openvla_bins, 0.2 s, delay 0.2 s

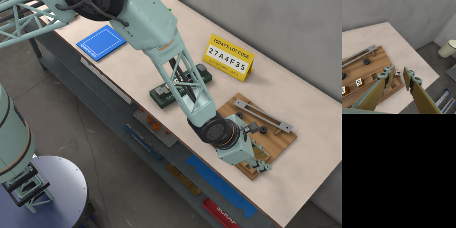R 308 156 1203, 62 39 68, 9 82 -56, 35. Base. Camera 1986, -3 -57 -82

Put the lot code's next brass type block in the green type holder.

128 129 129 128 128 128 50 128 128 128
